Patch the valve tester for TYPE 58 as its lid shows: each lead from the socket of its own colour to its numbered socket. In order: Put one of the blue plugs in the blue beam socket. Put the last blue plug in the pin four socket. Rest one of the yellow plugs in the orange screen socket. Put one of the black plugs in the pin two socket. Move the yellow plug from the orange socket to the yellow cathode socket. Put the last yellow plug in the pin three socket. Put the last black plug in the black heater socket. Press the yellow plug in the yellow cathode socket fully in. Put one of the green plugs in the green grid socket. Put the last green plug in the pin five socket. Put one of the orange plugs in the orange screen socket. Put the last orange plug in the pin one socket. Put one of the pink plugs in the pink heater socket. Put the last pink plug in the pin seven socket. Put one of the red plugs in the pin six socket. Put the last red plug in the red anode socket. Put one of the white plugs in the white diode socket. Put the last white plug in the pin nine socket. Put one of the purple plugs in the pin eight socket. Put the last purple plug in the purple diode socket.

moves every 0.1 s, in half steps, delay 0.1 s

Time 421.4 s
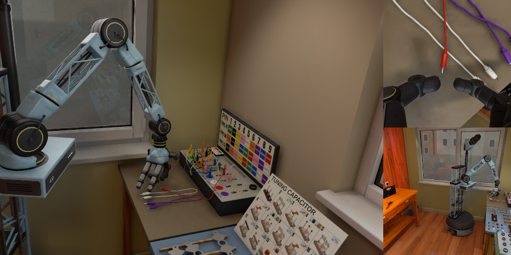C520 R479702614506599489451493413020t500477658i530625657m500521660r470625657e422533600

R511504496499504504500
R519510493498508509500
R533518486496512515500
R540522484496514517500
R533528486497512516500
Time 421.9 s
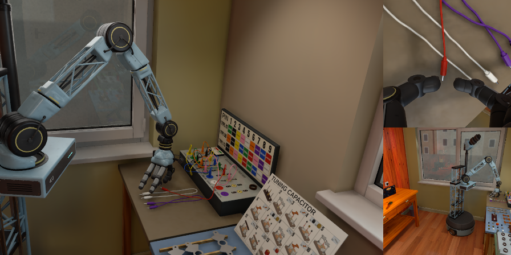C520 R485706611496599486446486417020t500477658i530625657m500521660r470625657e431539599

R520530491500508510500t500502500m500499501
R507526498499504504500t500502499m500498499r500499501e527524496
R501522498t500504498i500497503m500495498r500495504e516516500
R500516497t500500499i500499500m500499500r500500499
R500510500t500501499i500499501m500497499r500499501
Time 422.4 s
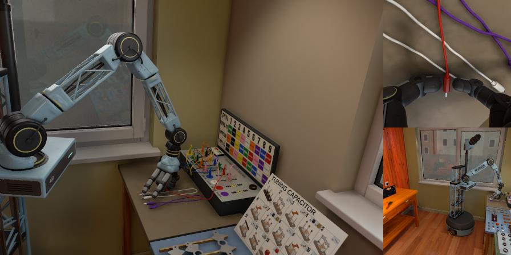C520 R488712610490598486443482419015t500479657i530624658m500518659r470622659e437545599

Rt500499501i500502498m500501501r500503497
R500506500t500499502m500501501r500502499
Rt500498502
Rt500500502m500499500
Rt500503502m500495500
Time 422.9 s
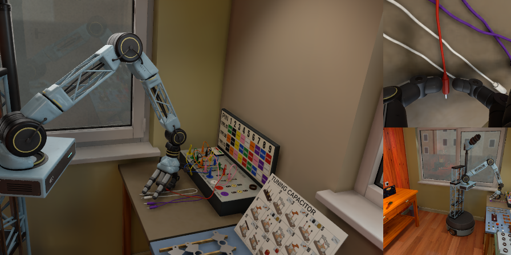C520 R488712610491599486443484419014t500481656i530622660m500518660r470625657e438545599

Rt500504502
Rm500495500
Rt500503501m500495500
Rt500500499m500497498
Rt500501499i500501499m500496497r500498502
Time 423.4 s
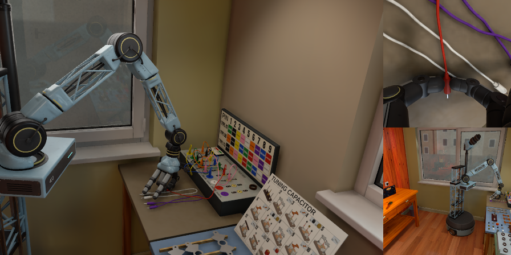C520 R488712610491599486443483419006t500484657i530622660m500513661r470625657e438546599

R497502497t500502499i500499500m500494497r500496503
R497496497i500499501m500495498r500496503
R498488499r500497502
R500476500r500496503
R500464500
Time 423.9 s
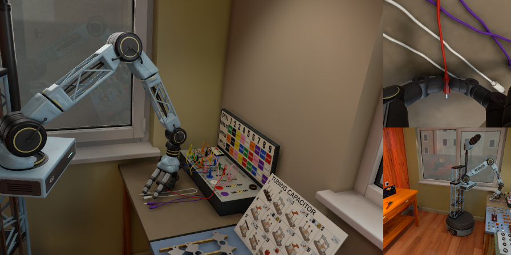C520 R488711610490599486443483419005t500484657i530619662m500512660r470620661e437545599

R500456500
R498462499
R500472500t500503499i500499500r500498501
R500486500
hold
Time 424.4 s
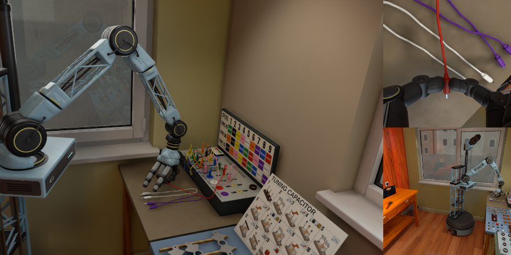C520 R487702610490599486443483419005t500484657i530619662m500512660r470616664e433539596

Ri500497502
hold
R501498498
R508494496505498497500
R518486494512496495500
R533474488522492489500
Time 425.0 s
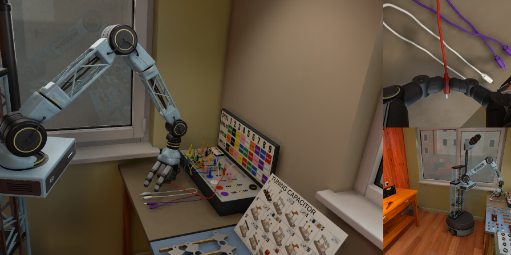C520 R489700610493599489444487418005t500484657i530616664m500513660r470615664e433537593

R547468484530488486500
R549466481531486484500e516462412
R548466483530488483500e511468421
R544468487527490483500e512474416
R543470486526490485500e516480412
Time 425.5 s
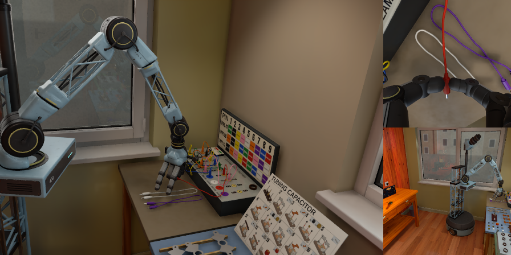C520 R501693607505599512453513413005t500484657i530616664m500513660r470615664e436529577

R540472484523492485500e517484418
R536474488520492483500e515488422
R532476490518492484500e517492420
R533478488517492486500e519498414
R536476488514494483500e515498416
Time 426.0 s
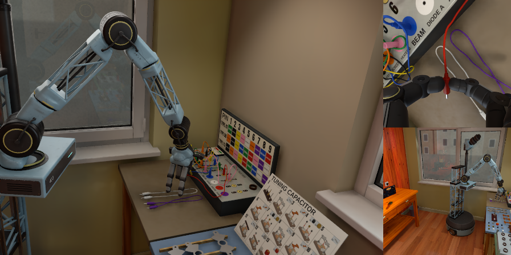C520 R511685604517594530463534414005t500484657i530616664m500513660r470615664e440526556

R535476490511496478500e510498425
R533476491508498475500e509500427
R534476487505498475500
R541474485494502469500
R544470485485506459500
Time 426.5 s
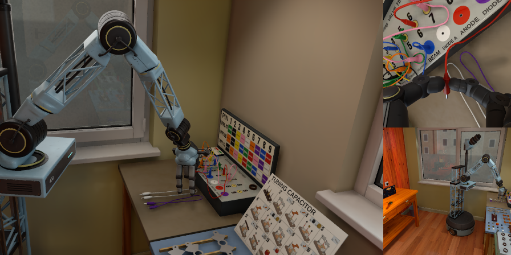C520 R522678600538586535475545414005t500484657i530616664m500513660r470615664e443525535

R540470492474510453500
R539472488469514453500
R536472491466516453500e487496591
R533474491466518453500
R535476490467518452500
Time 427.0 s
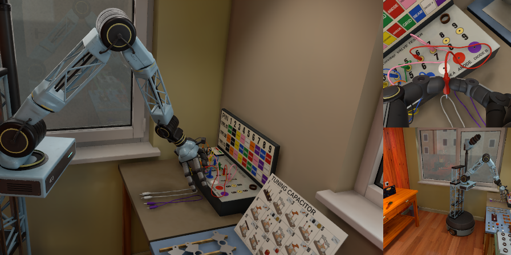C520 R532671597569571511482532407005t500484657i530616664m500513660r470615664e441524544

R537478489467518452500
R537482489467518449500
R536486491467518449500
R535492493468516450500
R535496493470514452500
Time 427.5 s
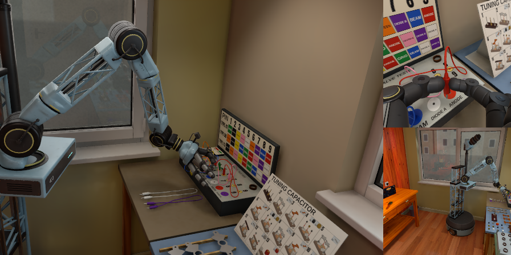C520 R542665593592536483477513404005t500484657i530616664m500513660r470615664e447534565

R529504493475512458500
R524514496480510465500
R514528499488508474500
R508540499493504484500
R504546498496502492500
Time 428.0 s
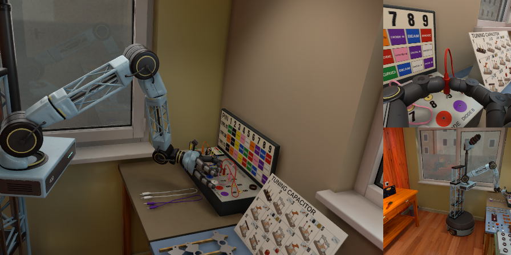C520 R548669591595503470470503405005t500484657i530616664m500513660r470615664e458558583

R502548501498500496500
R500544503
R499538502
R498526499
R500516500
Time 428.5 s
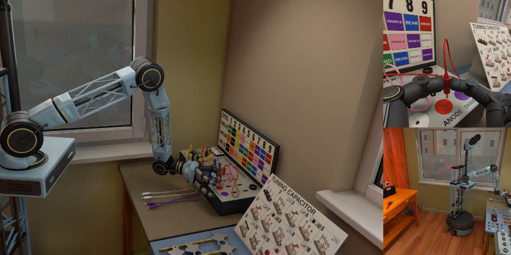C520 R548679591595501470470503405005t500484657i530616664m500513660r470615664e461568586

hold
R500502500
hold
hold
R502506501504500498500t500503498m500496499
R502512504508500496500
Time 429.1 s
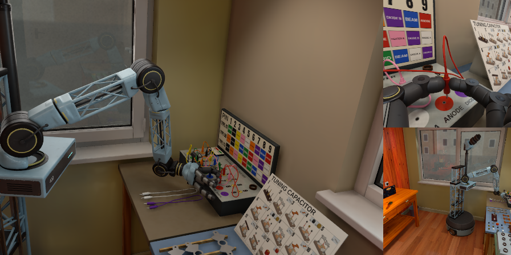C520 R548681591595501470470504405005t500484657i530616664m500513660r470615664e462570586

R502516504507500498500
R500512503t500503499m500494497
R504510498
R507512498t500504498i500498502m500493496r500498502
hold
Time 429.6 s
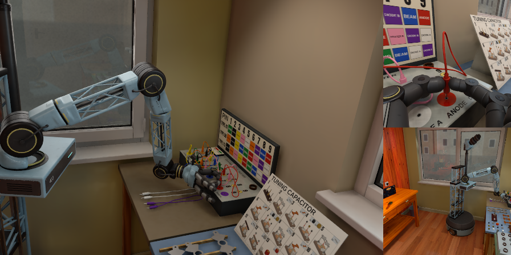C520 R549685591595501470470507405005t500484657i530616664m500512660r470615664e464574586

R500504500t500505498i500496503m500492496r500497503
Ri500496503m500491495r500496503
R499502502t500506497m500490495
Ri500497502r500496502
Rt500507496m500489494r500497502
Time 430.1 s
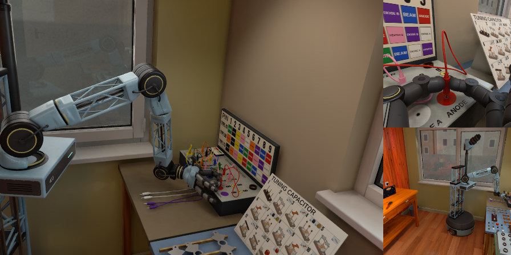C520 R549685591595501470470507405004t500484658i530611667m500512660r470611667e464574586

R500502500i500497501m500488493r500497502
R497504500t500508496i500497502m500487493r500497502
R496504502i500496502r500497502
R496506502t500509495m500486492r500497502
R499508502i500496502m500485491r500497502
R502510501t500510495i500497502m500484491r500497502
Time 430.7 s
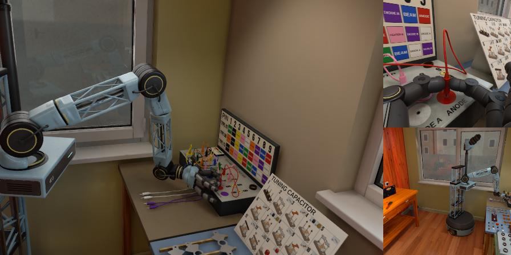C520 R549685592595501470470507405004t500485658i530606671m500512660r470606671e464574586

R503508500
R506508499t500510494i500497502m500482490r500497501
R506508499
Rt500511493i500496502m500481488r500497501
R499506502i500496502m500480488r500497502
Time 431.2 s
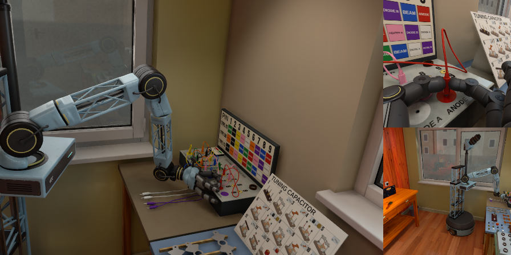C520 R549686591595501470470507405004t500485658i530602673m500512660r470601673e465575586

Rt500512493i500496502r500496502
hold
R500506500i500497501m500479487r500496502
hold
Rt500509495m500484491
Rt500503498i500501500m500494497r500501500
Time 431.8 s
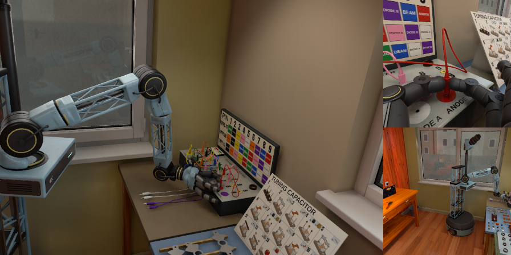C520 R549687591595501470470507405004t500485658i530596676m500512660r470596676e464575586

Rt500499500i500502499m500500501r500502499
R500504500500496503500m500501500
R500502500501492506500t500499500m500501500
R501496498501486511500t500499500m500501500
R503494500501478514500t500496500m500503500
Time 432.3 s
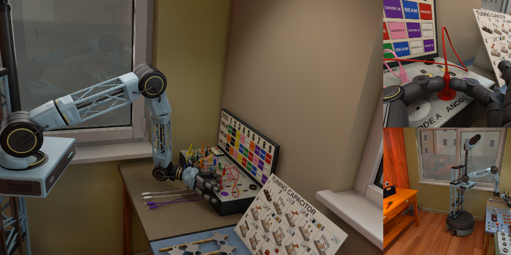C520 R549687592596504474474507404006t500484658i530598675m500514660r470597675e464574586

R503492497500472518500t500492501i500509495m500508500r500506497e488446467
R503492497501468521500t500492500i500518490m500510499r500513492e486438460
R503490497501466524500t500495500i500520488m500506500r500516489
R504490495500466526500i500517488m500502500r500517488
R503492497495464527500i500510492r500514489
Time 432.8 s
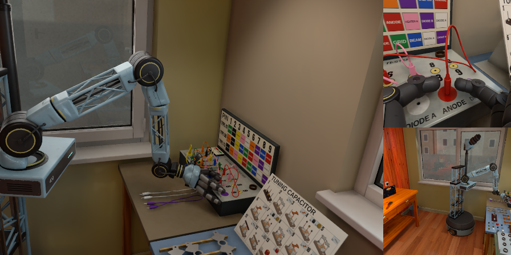C520 R550686592597524501500504400023t500476658i530617663m500522660r470617663e461557574

R501494498494464532500i500507494r500514488
R500496497492466535500r500504496
R503494497489470538500r500501500
R501496498487474541500r500496504
R501496498485478543500
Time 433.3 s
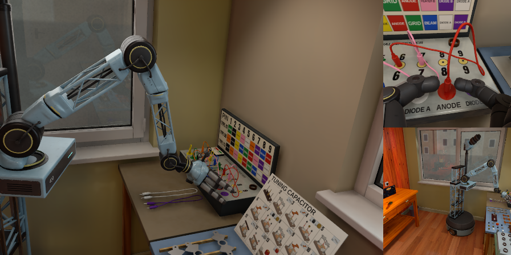C520 R550685593582552523527501404023t500476658i530624658m500522660r470625657e455542559

R501496496483486546500
R504496495480494546500
R501494498481502544500
R500496500484510544500
R503496500484518544500
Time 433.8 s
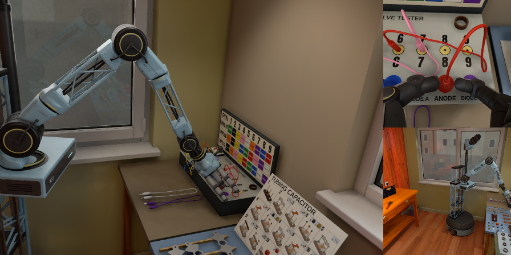C520 R550685592558580517531498405023t500476658i530624657m500522660r470625657e449535559

R502498501484528544500e480522603
R503498503485534543500
R503500500487542541500
R503504500491546539500
R502508501493546536500
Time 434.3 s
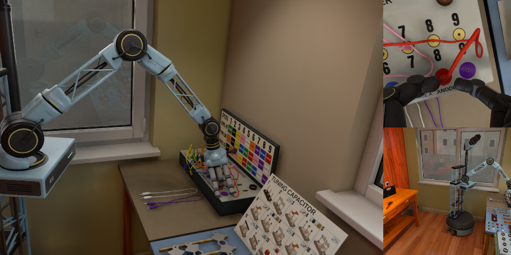C520 R549686591521598495500495400023t500476658i530624657m500522660r470625657e447544582

R503510500496540530500
R503508500498530522500
R502506501500520513500t500502500m500498500
R500502500501510506500t500505500m500495500
Rm500495500
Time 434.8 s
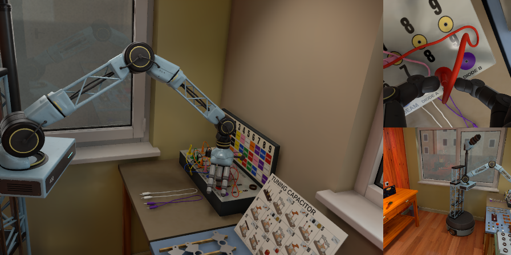C520 R549687591502600491477491403020t500477658i530624657m500520660r470625657e453553586

Rt500504500m500495500
Rt500498500m500495500
Rm500495500
Rm500495500
Rm500495500
